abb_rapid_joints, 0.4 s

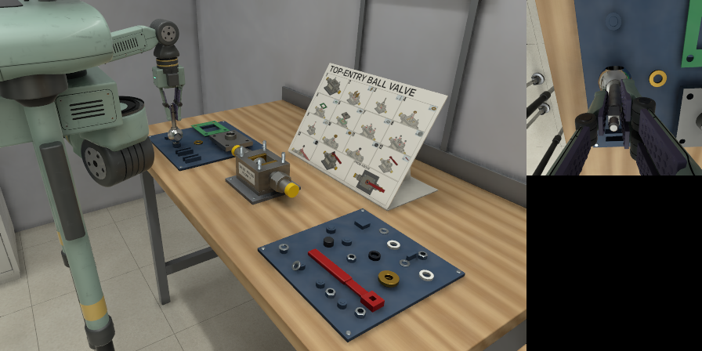R joints -112 106 75 107 70 100 -86, 478 375 111, 0 0 -100, 100 -4 0, 13. Torso joints 587. Base. Camera 73 -834 534, 46 76 -46, 85 -52 0
MoveAbsJ [-112.5,105.9,74.5,106.8,70.0,99.6,-85.8], vmax, fine, tool0;
g_MoveTo 12.8;
Set_torso [586.7];
Set_base [0.0,0.0,0.0];

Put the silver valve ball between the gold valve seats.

MoveAbsJ [-110.7,110.3,69.3,106.4,64.1,102.7,-90.0], vmax, fine, tool0;
g_MoveTo 8.9;
Set_base [-0.2,0.2,0.0];
